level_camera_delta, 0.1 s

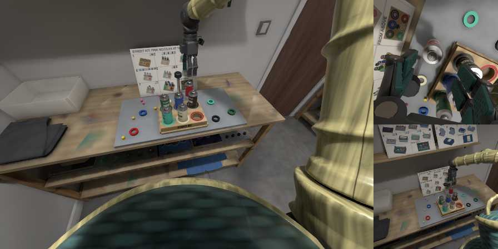R 16 334 683, 0 100 0, 34 0 -94, 68. Camera 1378, 0 76 65, 100 0 0

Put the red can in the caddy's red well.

R500536506501499500500
